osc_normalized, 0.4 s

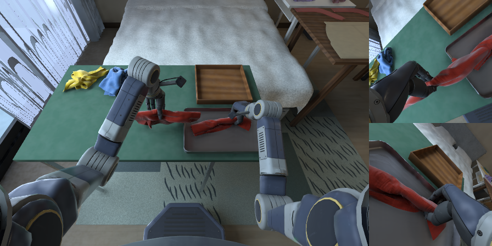R 516 -238 819, 0 0 -100, 99 17 0, 14, tips 15 28 124, 21 58 125, 4 57 125, -13 53 122, -28 55 109. L 472 95 917, -37 0 -93, -93 0 37, 0, tips 15 -35 126, 23 -51 126, 4 -50 125, -13 -48 122, -28 -49 109. Base. Head 0 57. Camera 72 0 1452, 56 0 -83, 0 -100 0

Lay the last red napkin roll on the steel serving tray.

[0.009, -0.004, 0.002, 0.000, 0.000, 0.000, 0.74, 0.000, 0.000, 0.000, 0.000, 0.000, 0.000, 0.000, -0.008, 0.000, 0.000, 0.000, 0.000, 0.003, -0.007, 0.000, 0.000, 0.000, 0.000, 0.000, 0.000, 0.000, 1.00, 0.000, 0.000, 0.000, 0.000, 0.000, 0.000, 0.000, 0.000, 0.000, 0.000, 0.000, 0.000, 0.000, 0.000, 0.000, 0.000, 0.000, 0.000, 0.000, 0.000]
